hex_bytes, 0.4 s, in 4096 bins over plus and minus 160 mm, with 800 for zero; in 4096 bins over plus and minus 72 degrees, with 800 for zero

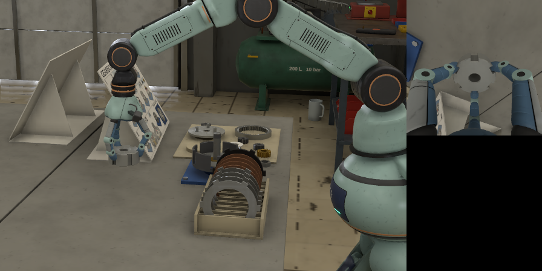R -198 552 1663, -1 100 0, -100 -1 4, 63, tips 0 -39 147, 35 20 147, -34 20 146. Base. Camera 644, 0 29 96, 100 -1 0

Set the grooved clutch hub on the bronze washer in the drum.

65042A5DA8027FF959A82800800800800800800800800800800800800
